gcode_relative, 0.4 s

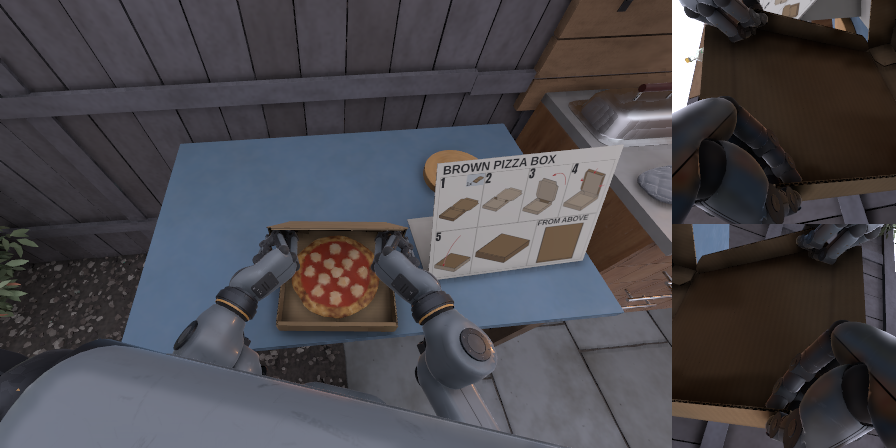R 425 -45 1018, 96 -4 -28, 12 96 25, 0, tips 16 36 123, 24 50 122, 6 51 120, -14 43 56. L 383 186 1017, 89 38 -28, -44 87 -24, 0, tips 15 -37 123, 24 -51 122, 6 -53 120, -14 -43 57. Base. Head 12 56. Camera 119 11 1504, 55 11 -83, 20 -98 0

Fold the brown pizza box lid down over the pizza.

T1 G91 G1 X-26.7 Y-6.7 Z-33.1 A1.9 B-5.4 C1.1 S0.0
T2 G91 G1 X-26.8 Y-3.9 Z-32.1 A0.0 B-6.1 C-0.9 S0.0
